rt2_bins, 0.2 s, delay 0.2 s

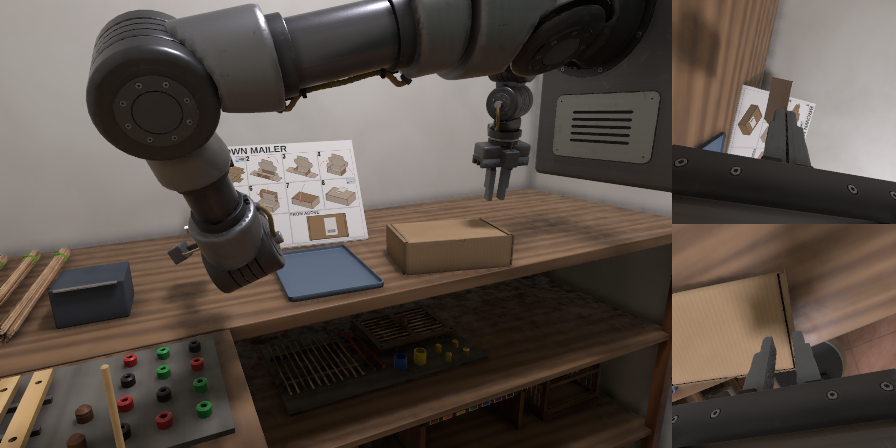R 460 -80 152, 17 -4 -98, -24 -97 0, 20. L 510 557 160, 98 14 -14, 14 2 99, 0. Base. Camera -283 647 362, 88 -39 -26, -41 -91 -4

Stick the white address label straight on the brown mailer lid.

0 128 128 128 128 128 128 208 132 89 128 128 129 125 254 128 128 128
